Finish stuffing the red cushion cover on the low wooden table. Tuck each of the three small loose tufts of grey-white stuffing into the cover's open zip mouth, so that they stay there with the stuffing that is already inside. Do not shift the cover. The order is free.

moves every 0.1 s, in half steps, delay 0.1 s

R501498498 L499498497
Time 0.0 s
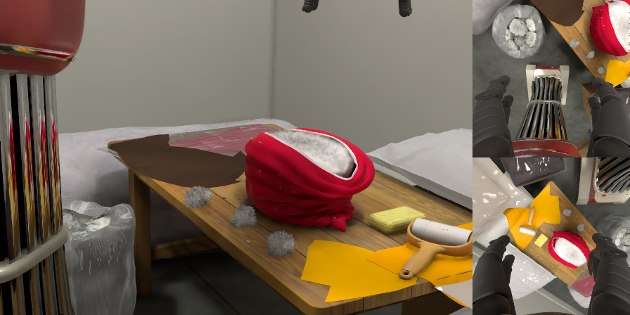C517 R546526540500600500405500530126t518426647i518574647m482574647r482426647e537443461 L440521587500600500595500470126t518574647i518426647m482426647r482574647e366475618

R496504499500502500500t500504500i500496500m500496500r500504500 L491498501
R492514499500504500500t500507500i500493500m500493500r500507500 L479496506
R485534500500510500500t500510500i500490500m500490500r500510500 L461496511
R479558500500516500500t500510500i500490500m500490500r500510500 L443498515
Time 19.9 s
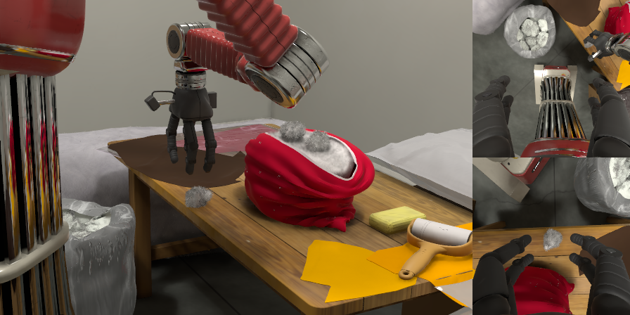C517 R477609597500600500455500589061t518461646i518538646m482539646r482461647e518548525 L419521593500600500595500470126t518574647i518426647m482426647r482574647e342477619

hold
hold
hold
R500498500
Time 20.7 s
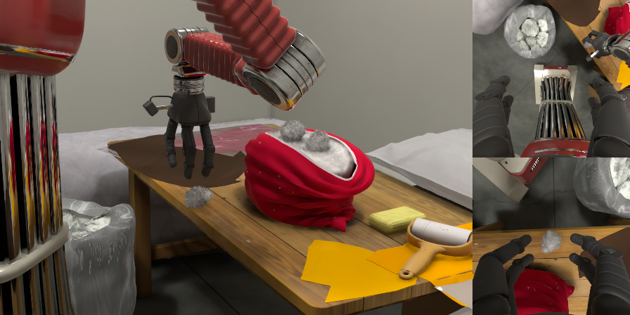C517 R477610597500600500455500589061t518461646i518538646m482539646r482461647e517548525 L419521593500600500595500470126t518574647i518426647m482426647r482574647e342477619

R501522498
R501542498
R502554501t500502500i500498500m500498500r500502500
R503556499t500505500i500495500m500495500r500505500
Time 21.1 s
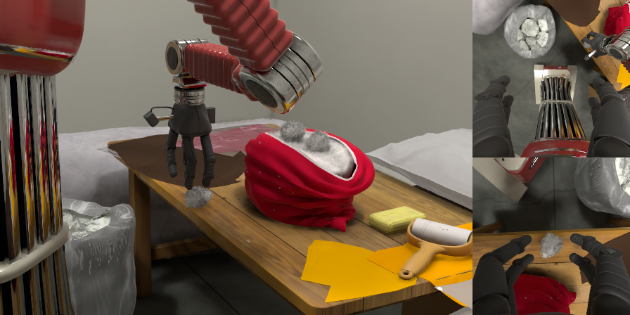C517 R477617597500600500455500589061t518461646i518538646m482539646r482461647e516550525 L419521593500600500595500470126t518574647i518426647m482426647r482574647e342477619

R500546500t500508500i500491500m500492500r500509500
R500532500t500510500i500489500m500489500r500511500
R499524497t500511500i500489500m500488500r500512500
R499512497t500511500i500488500m500488500r500512500
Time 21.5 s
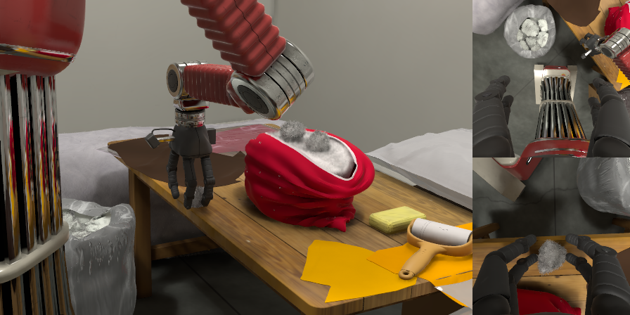C517 R477627597500600500455500589042t518471647i518529646m482530646r482471647e513552525 L419521593500600500595500470126t518574647i518426647m482426647r482574647e342477619

Rt500511500i500489500m500489500r500512500
R500500500500500500500t500503499i500496499m500496499r500506499
Rt500507498i500490497m500490497r500513496
Rt500512496i500483494m500483494r500519493
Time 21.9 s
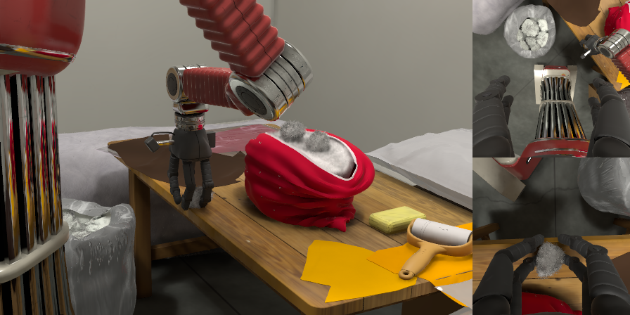C517 R477628597500600500455500589021t518481646i518518646m482519646r482481646e512553525 L419521593500600500595500470126t518574647i518426647m482426647r482574647e342477619

Rt500513495i500482493m500481493r500519492
Rt500510497i500486495r500514495
Rt500493504i500511505m500507504r500491505
Rt500492504m500509504r500489505
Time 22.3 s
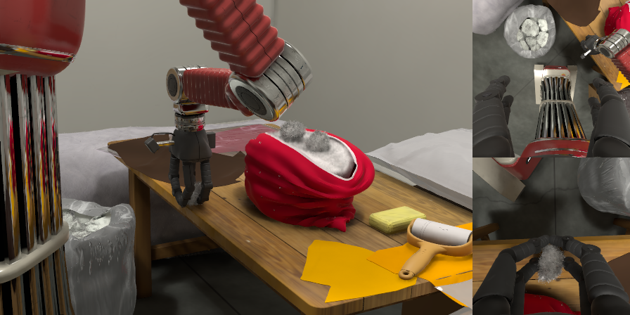C517 R477628597500600500455500589000t518492643i518504641m482509643r482492643e512553525 L419521593500600500595500470126t518574647i518426647m482426647r482574647e342477619

Rm500509505r500489505
Rm500505502
hold
hold
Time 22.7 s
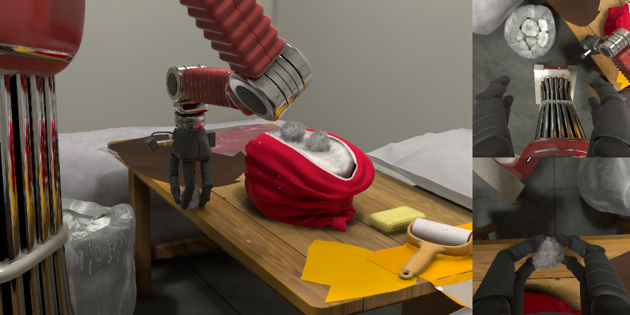C517 R477628597500600500455500589016t518484646i518516646m482516647r482484647e512552525 L419521593500600500595500470126t518574647i518426647m482426647r482574647e342477619

Rr500496501
R501494498
R501482498
R502464501m500499500r500499500
R506448502499500502500m500498499r500502499
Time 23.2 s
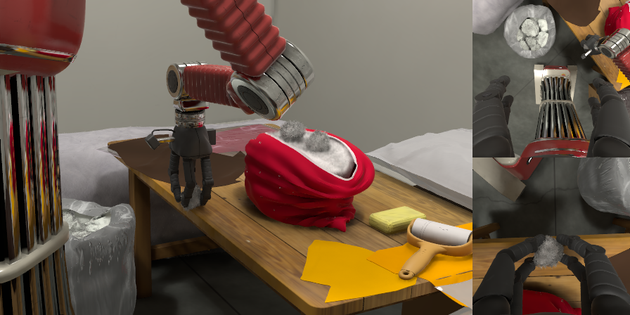C517 R477626597500600500455500589016t518484647i518516646m482518647r482481648e513552524 L419521593500600500595500470126t518574647i518426647m482426647r482574647e342477619

R511430504499500504500r500503499
R519412506499500504500
R523400507497500503500
R527396507496500505500
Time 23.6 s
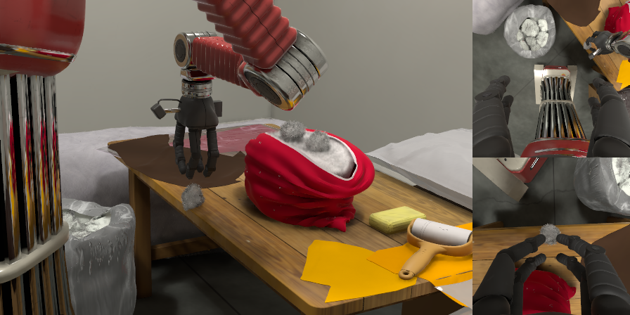C517 R480610598498600500455499589016t518484647i518516646m482516647r482483647e518548525 L419521593500600500595500470126t518574647i518426647m482426647r482574647e342477619

R534402511496500505500
R548408513496500505500
R562418518496500507500
R575434522496500507500
